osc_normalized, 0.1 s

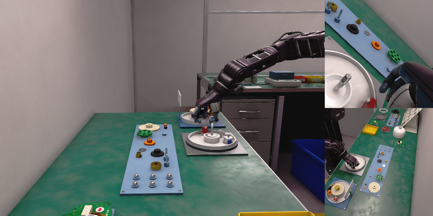R 447 -301 53, 0 0 -100, 98 20 0, 15, tips 13 20 90, 14 59 91, 5 36 62, -8 34 56, -18 33 50. Base. Camera 445 591 332, 16 -96 -24, -99 -16 -1

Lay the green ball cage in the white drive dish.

[0.004, -0.003, -0.001, 0.000, 0.000, 0.000, 0.63, 0.000, 0.000, 0.000, 0.000, 0.000, 0.000, 0.000, 0.000, 0.000, 0.000, 0.000, 0.000, 0.000, 0.000, 0.000, 0.000, 0.000, 0.000]
